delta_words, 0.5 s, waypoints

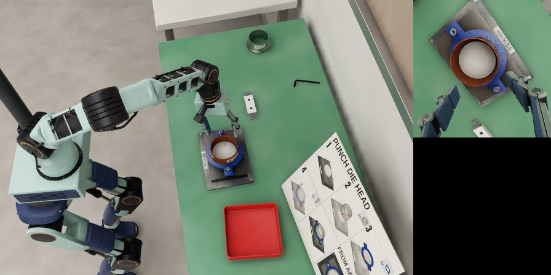R -56 1330 857, 13 99 -7, -96 14 22, 85. Base. Camera 1446, -7 85 53, 100 8 0

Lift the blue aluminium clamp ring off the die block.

R right 4 near 21 tipaway 7 cw 53 tipright 9 open 53
